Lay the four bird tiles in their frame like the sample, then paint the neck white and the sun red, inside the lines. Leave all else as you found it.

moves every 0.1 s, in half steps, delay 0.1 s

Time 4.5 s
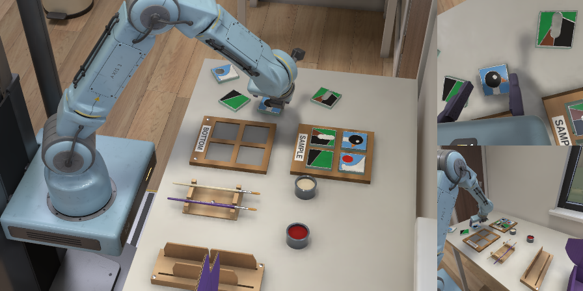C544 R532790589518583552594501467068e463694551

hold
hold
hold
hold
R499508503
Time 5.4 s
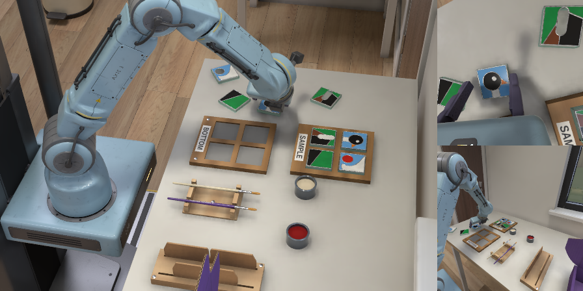C544 R532793590518583552594501467068e464695551

R500508500
R500504500
hold
R500502500500500500483
hold
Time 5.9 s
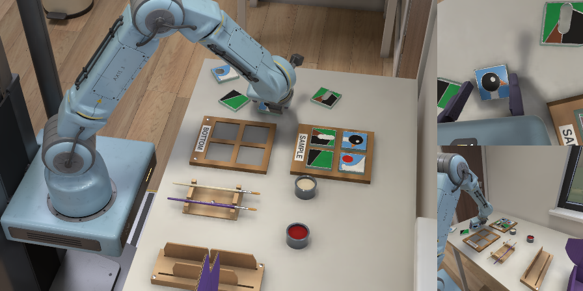C544 R532795590518583552594501467068e465696550

R500500500
hold
hold
hold
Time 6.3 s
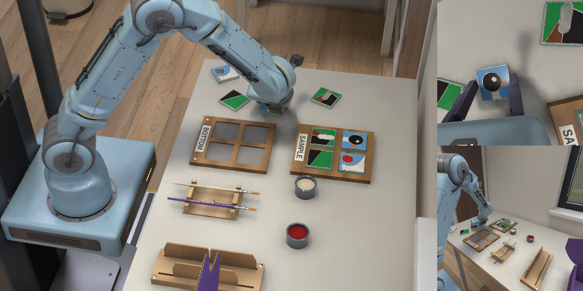C544 R532795590518583552594501467057e465696550

R500500500500500500492
hold
hold
R500482500
